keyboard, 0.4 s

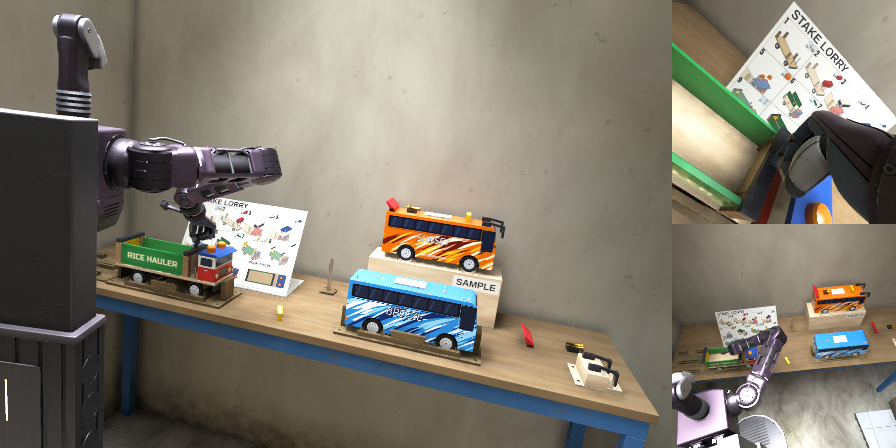R -383 422 1480, -1 100 1, 28 0 96, 0, tips 17 36 68, 16 30 100, 5 36 62, -9 34 55, -19 32 50. Base. Camera 1358, 2 20 98, 99 -11 0

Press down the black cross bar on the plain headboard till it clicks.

> a2 r16 s8 index -2 8 0
